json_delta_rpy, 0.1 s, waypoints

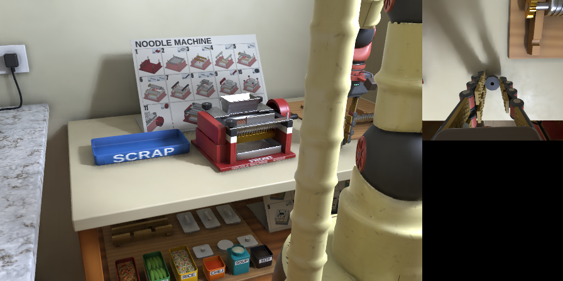R 454 -227 39, -1 1 -100, 5 -100 -1, 26. Camera -359 430 432, 87 -30 -38, -32 -95 0

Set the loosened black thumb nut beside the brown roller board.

{"arm": {"position": {"x": 0.4, "y": 0.0, "z": -8.3}, "grip": 0.16}}
